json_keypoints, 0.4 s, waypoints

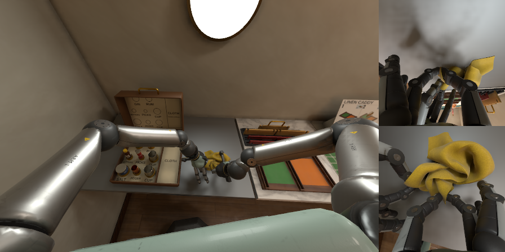R 412 -218 38, 40 8 -91, 13 -99 -3, 0, tips 0 -7 146, 23 77 146, 0 10 147, -23 78 144. L 439 -150 36, -8 -44 -90, 94 -33 7, 0, tips 0 4 144, 23 -88 141, 0 -8 147, -23 -81 144. Base. Head -8 48. Camera 134 -13 766, 66 -9 -75, -14 -99 0
{"right": {"points": [364.3, -228.0, 147.7, 410.8, -208.4, 38.3, 413.4, -228.2, 37.7], "thumb": [0.0, -6.9, 146.1], "index": [23.0, 76.9, 145.6], "middle": [0.0, 9.6, 147.4], "ring": [-23.0, 78.4, 144.5]}, "left": {"points": [448.3, -97.4, 144.0, 448.0, -152.9, 37.2, 429.2, -146.4, 35.7], "thumb": [0.0, 4.2, 143.6], "index": [23.0, -87.5, 140.8], "middle": [0.0, -8.0, 147.3], "ring": [-23.0, -80.5, 144.0]}, "base": [0.0, 0.0, 0.000], "head": [-0.136, 0.838]}

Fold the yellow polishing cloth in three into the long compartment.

{"right": {"points": [362.8, -232.9, 166.3, 409.8, -213.2, 57.2, 412.3, -233.5, 56.5], "thumb": [0.0, 20.1, 130.1], "index": [23.0, 77.0, 145.6], "middle": [0.0, -29.3, 122.5], "ring": [-23.0, 76.4, 146.1]}, "left": {"points": [448.8, -91.9, 163.2, 448.3, -147.3, 56.3, 429.4, -140.8, 54.8], "thumb": [0.0, -8.7, 136.7], "index": [23.0, -85.3, 141.7], "middle": [0.0, 17.8, 133.4], "ring": [-23.0, -73.7, 147.2]}, "base": [0.5, 0.7, 0.000]}
